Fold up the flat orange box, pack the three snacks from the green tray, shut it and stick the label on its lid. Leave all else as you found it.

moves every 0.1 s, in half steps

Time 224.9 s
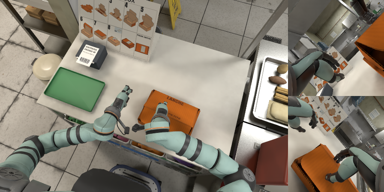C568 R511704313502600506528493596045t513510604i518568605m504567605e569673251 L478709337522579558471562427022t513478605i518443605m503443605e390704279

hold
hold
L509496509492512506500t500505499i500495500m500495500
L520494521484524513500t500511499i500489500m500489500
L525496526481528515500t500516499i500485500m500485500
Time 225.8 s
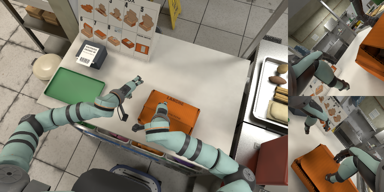C568 R511704313502600506528493596046t513510604i518568605m504567605e569673251 L486710344522592533441539430076t513505604i518415605m503416605e391689298

L524494524481528516500e515432560
L525494526481528515500
L525496526481528515500
L526496520482528514500
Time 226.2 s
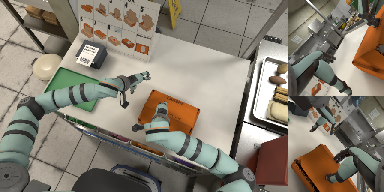C568 R511704313502600506528493596046t513510604i518568605m504567605e569673251 L492710350515598516423522440081t513511603i518411604m503410605e396675310

L528498515486530512500
L531502504491532509500
L534506496496534509500
L537510492497536508500
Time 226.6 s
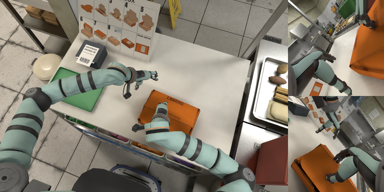C568 R511704313502600506528493596046t513510604i518568605m504567605e569673251 L497711351510599506411512456081t513511603i518411604m503410605e404668314

L537510492499536507500
L537510492499536507500
L536510490499536507500
L536512490499536507500
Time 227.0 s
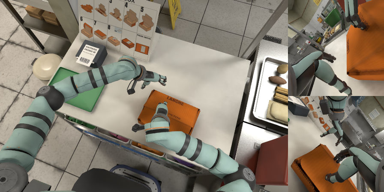C568 R511704313502600506528493596046t513510604i518568605m504567605e569673251 L507714350505600502401505486081t513511603i518411604m503410605e416667315

L535512493499536507500
L528516492498528505500
L520524492499520503500
L508532494501510502500
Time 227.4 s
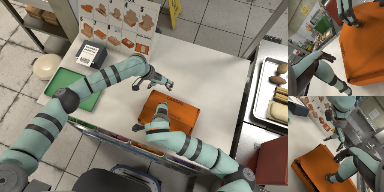C568 R512704313502600506528493596046t513510604i518568605m504567605e569673251 L513719349501600500400501508081t513511603i518411604m503410605e430667312

L498536492
L495536491
L495534491
L494522489
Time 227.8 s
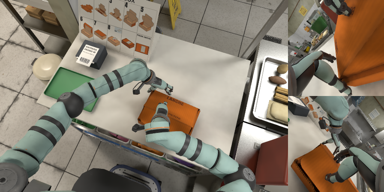C568 R511704313502600506528493596046t513510604i518568605m504567605e569673251 L513727347500600500400500509081t513511603i518411604m503410605e431671310

L493510486
L494502489
Rm499501500
Rt500499500i500503500m499504500
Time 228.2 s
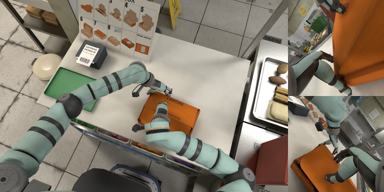C568 R511704313502600506528493596046t513509604i518568605m504567605e569673251 L512729346501600500400501508081t513511603i517410604m503410605e430672310

hold
R499498498502500499500
R499502498513500495500t500499500i500502500
R500508500526502493500t500499500 Li501502501
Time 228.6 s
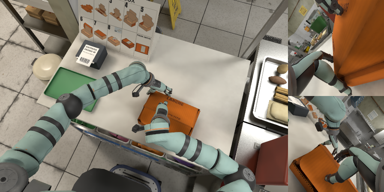C568 R512704313504599510528489595051t513507604i518571605m503571605e569674251 L512729346501600500400501508081t513511603i517410604m503410605e430672310

R502514504529502491500t500499500
R504520507528500492500 L498498496i502502501
R506522511518498495500
R506522511
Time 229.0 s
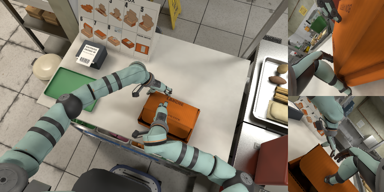C568 R513708315508596528528471592054t512504604i518571605m503571605e569678247 L512729346501600500400501508081t513511603i517410604m503410605e430672310

R504514507t500503500
R502504504502500499500t500504500
Rt500505501 Li502502501
Rt500506501
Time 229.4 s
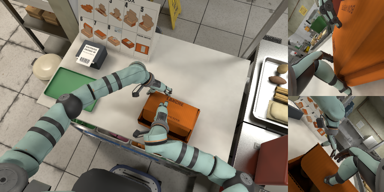C568 R513710316509596528527470592055t513503604i518571605m503571605e569678247 L512729346501600500400501508081t513511603i517410604m503410605e430672310

R499502498502500499500t500507501
R499510494510500497500 Li503503501
R497518490518500495500t500507500e501510488
R494522489521500493500
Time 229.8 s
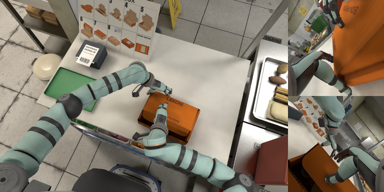C568 R513712315510593534527464590053t513506605i518571605m503571605e569680245 L512729346501600500400501508081t513511603i518411604m503410605e430672310

R494524489521498493500
R496524488519498493500
R497522490515498494500t501505500
R497514495510500497500 Li502501500
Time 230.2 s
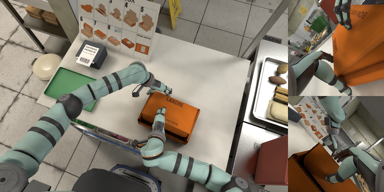C568 R512717313514588546524452584051t512508605i518571605m503571605e568683242 L512729346501600500400501508081t513511603i518412604m503410605e430672310

hold
Rt501503500
Li502500500
R499500498500500500500t501502500
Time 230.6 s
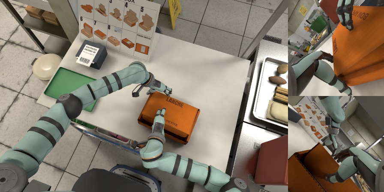C568 R512717313514587547524451584050t512509605i518571605m503571605e568684242 L512729346500600500400500508081t513511603i518412604m503410605e430672310

R499504494488502504500 Li502499500
R499506489475504508500t501501500
R496504488469502509500e498492510 Li502501500
R494500489467500510500e498488514 Li502503501
